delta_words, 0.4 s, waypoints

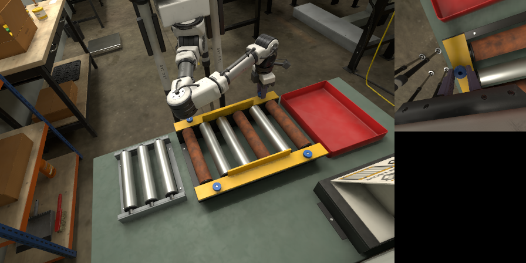R 186 647 728, 0 100 1, 23 1 -97, 27. Base. Camera 768, -11 76 64, 99 15 0

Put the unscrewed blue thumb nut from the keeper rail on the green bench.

R left 30 up 40 near 30 cw 11 close 6 B500500500
